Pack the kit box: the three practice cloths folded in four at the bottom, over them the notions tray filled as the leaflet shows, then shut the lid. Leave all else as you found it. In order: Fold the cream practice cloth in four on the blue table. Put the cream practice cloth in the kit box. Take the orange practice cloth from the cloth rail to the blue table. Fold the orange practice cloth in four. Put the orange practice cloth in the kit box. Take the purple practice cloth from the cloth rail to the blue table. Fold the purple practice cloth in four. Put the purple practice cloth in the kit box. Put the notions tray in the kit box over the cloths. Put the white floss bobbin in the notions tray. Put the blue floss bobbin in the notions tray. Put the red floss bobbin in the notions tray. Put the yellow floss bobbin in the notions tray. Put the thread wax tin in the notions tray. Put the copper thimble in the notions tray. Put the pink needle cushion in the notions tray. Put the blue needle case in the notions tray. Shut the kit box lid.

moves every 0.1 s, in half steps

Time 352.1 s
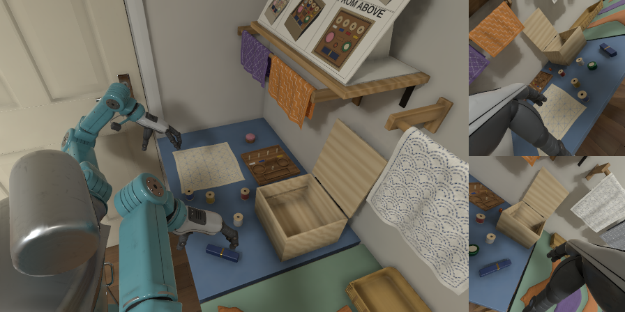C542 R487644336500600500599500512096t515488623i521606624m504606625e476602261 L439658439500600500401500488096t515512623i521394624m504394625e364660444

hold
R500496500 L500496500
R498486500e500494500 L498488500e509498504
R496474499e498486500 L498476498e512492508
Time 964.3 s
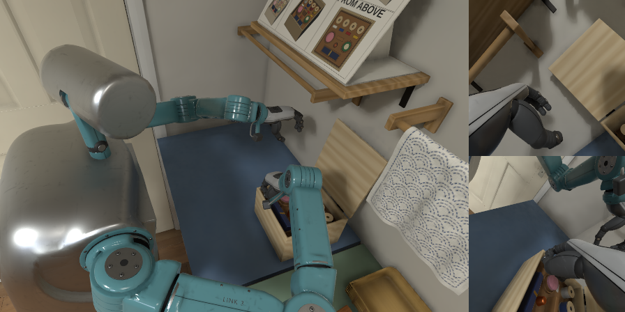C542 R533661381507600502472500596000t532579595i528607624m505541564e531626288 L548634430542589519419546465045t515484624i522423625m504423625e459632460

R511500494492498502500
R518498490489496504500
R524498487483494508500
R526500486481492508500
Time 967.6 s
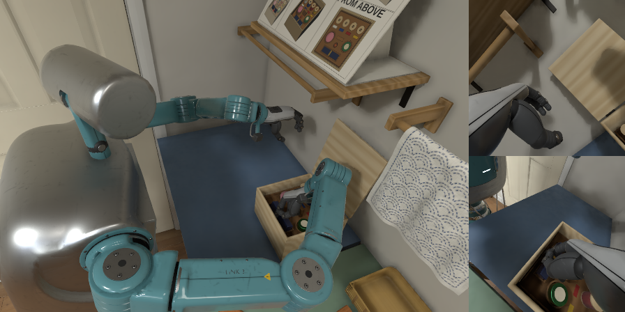C542 R545673370493591459459535584000t533578594i529606624m505540564e532625306 L548634430542589519419546465045t515484624i522423625m504423625e459632460

Ri500505497
R502500502i500504498
hold
R498498500
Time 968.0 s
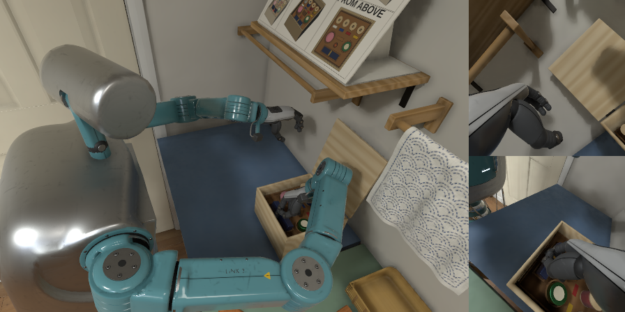C542 R545673370493591459459535584000t533578594i528607624m505540564e532625307 L548634430542589519419546465045t515484624i522423625m504423625e459632460

R496496499
R495494497
R495492497
R496490499e501488496
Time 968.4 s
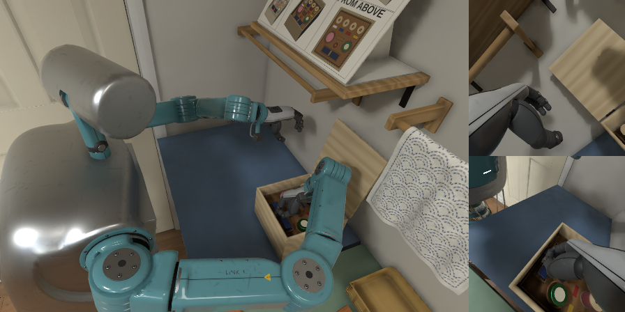C542 R544672370493591459459535584000t533578594i528606624m505540564e532625306 L548634430542589519419546465045t515484624i522423625m504423625e459632460

R496488499
R498490498
hold
hold
hold
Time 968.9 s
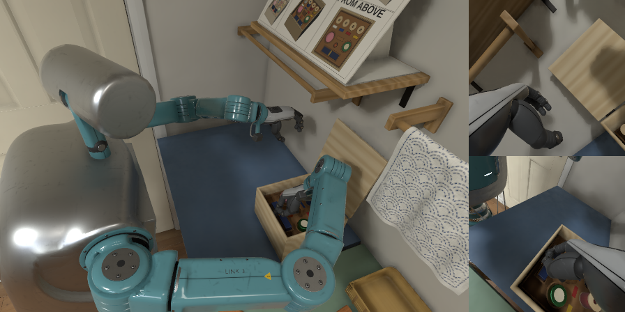C542 R544670370494591459459535584000t533578594i528606624m505540564e532623305 L548634430542589519419546465045t515484624i522423625m504423625e459632460

R502496502500500502500
R507492503
R511492504
R511494504
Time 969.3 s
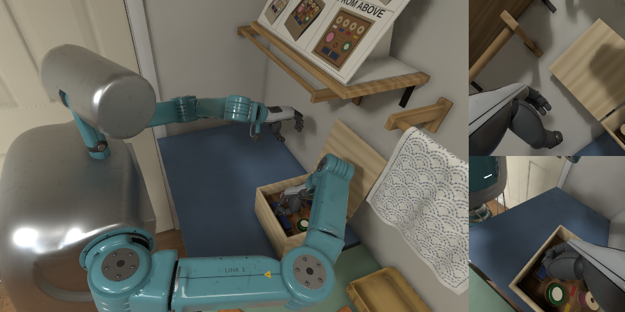C542 R545669370493591459458534584000t533578594i528606624m505540564e532622307 L548634430542589519419546465045t515484624i522423625m504423625e459632460

R511498504
R509500504
R507500503
hold
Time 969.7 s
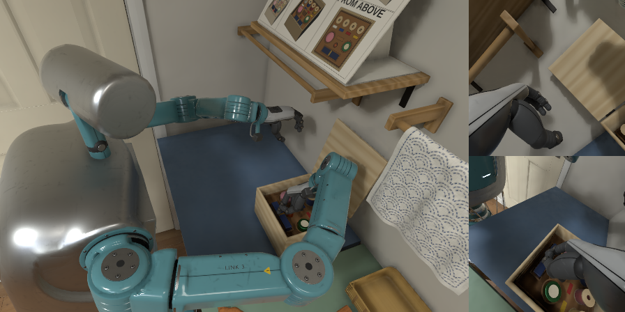C542 R547669371493591459458534584000t533578594i528606624m505540564e532622308 L548634430542589519419546465045t515484624i522423625m504423625e459632460

hold
hold
R500502500
R500504500
R500506500
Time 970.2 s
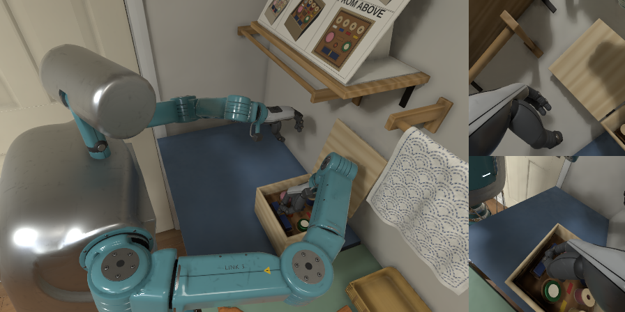C542 R547669371493591459458534584000t533578594i528606624m505540564e532622308 L548634430542589519419546465045t515484624i522423625m504423625e459632460

hold
R500504500
R500504500
R500504500
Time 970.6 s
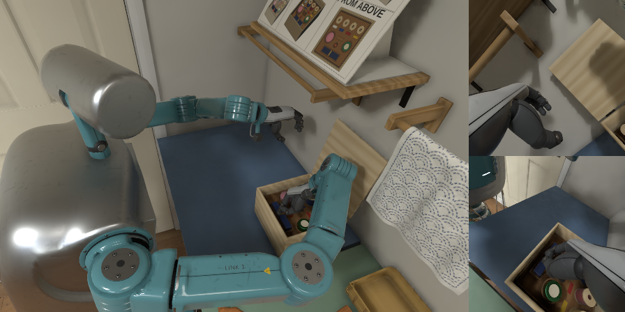C542 R547670371493591459458534584000t533578594i528606624m505540564e532623308 L548634430542589519419546465045t515484624i522423625m504423625e459632460

Ri501503498
R500504500i501504498
R500506500i500504497
R500500500i500505496
hold
Ri500504496
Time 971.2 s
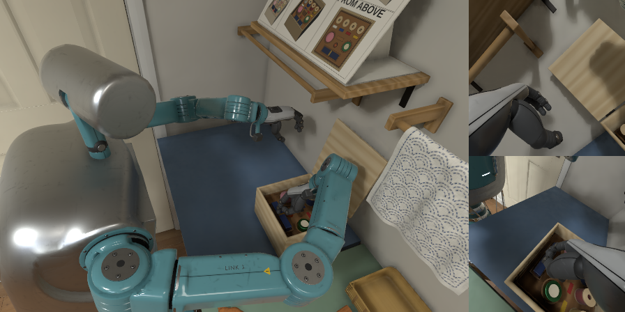C542 R547670371493591460458534584000t533578594i529609621m505540564e532623308 L548634430542589519419546465045t515484624i522423625m504423625e459632460

Ri500503496
Ri500501497
Ri500500501
Ri500502502
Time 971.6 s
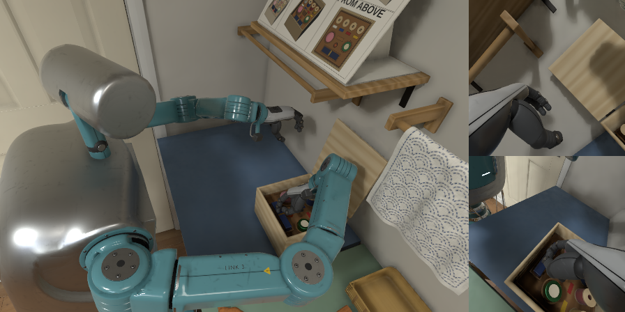C542 R547670371493591459458534584000t533578595i529612619m505540564e532623308 L548634430542589519419546465045t515484624i522423625m504423625e459632460

R500500500502500500500i500500502
Ri500499501
R500502500i500497501
hold
R500502498
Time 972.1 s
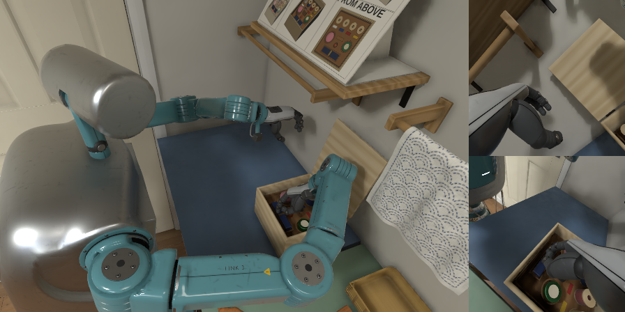C542 R547670371493592460458533585000t533578594i529611621m505540564e532623308 L548634430542589519419546465045t515484624i522423625m504423625e459632460

hold
Ri499498501
R500504500
hold
R500502500
hold
R500502498
R497502497
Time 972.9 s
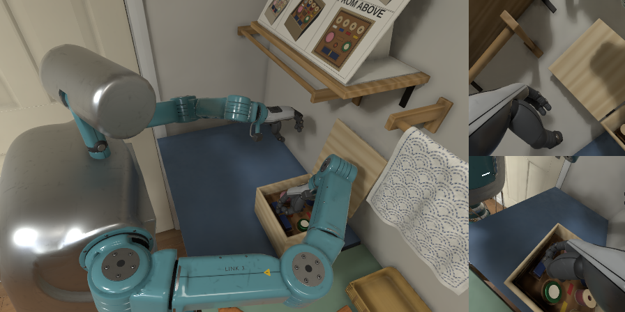C542 R547670371493592461458533585000t533578594i529610621m505540564e532623308 L548634430542589519419546465045t515484624i522423625m504423625e459632460

R495502497
hold
R496502499i500498501
R496504499
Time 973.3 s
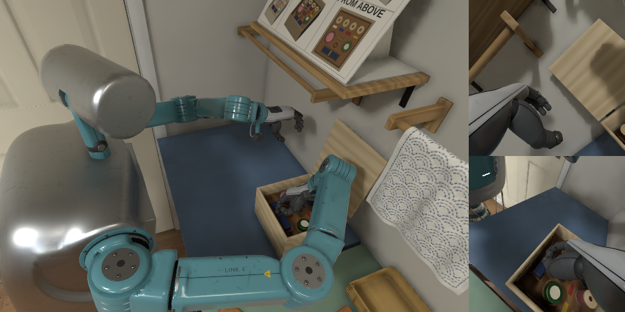C542 R546670371493592461458533585000t533578594i529610621m505540564e532623307 L548634430542589519419546465045t515484624i522423625m504423625e459632460

R495504497
R497502497
R497502497
R498502498
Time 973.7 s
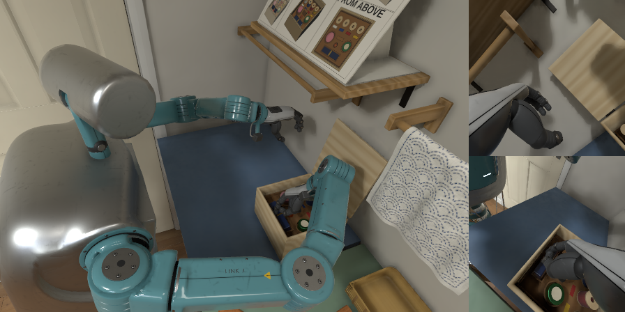C542 R545670370493592461458533585000t533578594i529609622m505540564e532623306 L548634430542589519419546465045t515484624i522423625m504423625e459632460

R496502499
Ri499499500
R498504498
R498504498i499500500
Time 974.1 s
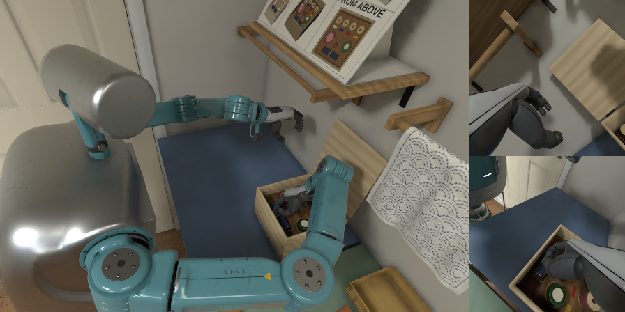C542 R545670370493592460458533585000t533578594i529609622m505540564e532624306 L548634430542589519419546465045t515484624i522423625m504423625e459632460

R498502498
R498502498
R498502498i499500500
hold
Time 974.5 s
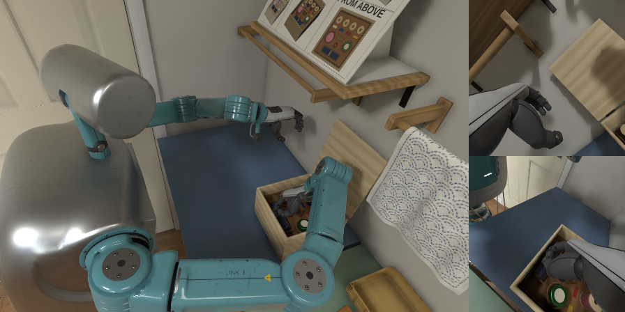C542 R544671370493591460458534584000t533578594i528609622m505540564e532624305 L548634430542589519419546465045t515484624i522423625m504423625e459632460

R498504500
Ri500501500
hold
hold
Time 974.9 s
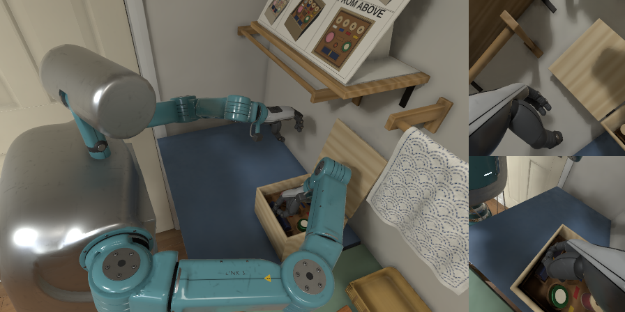C542 R544671370493591460458534584000t533578594i528610622m505540564e532624305 L548634430542589519419546465045t515484624i522423625m504423625e459632460

hold
R502502498
hold
R502504498498500498500
R502504500
